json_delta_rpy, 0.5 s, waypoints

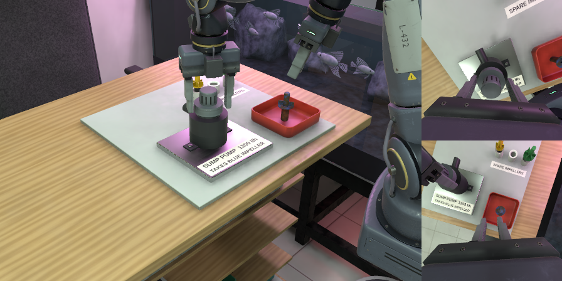R 382 103 158, 30 9 -95, 30 -95 0, 24. L 477 268 108, 0 0 -100, -56 -83 0, 67. Camera -74 874 549, 56 -62 -54, -74 -67 0

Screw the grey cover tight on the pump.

{"right": {"position": {"x": 0.1, "y": -0.1, "z": 0.0}}, "left": {"position": {"x": 0.1, "y": -0.3, "z": 0.2}, "rotation": {"roll": -0.1, "pitch": 0.2, "yaw": 37.5}, "grip": 0.25}}
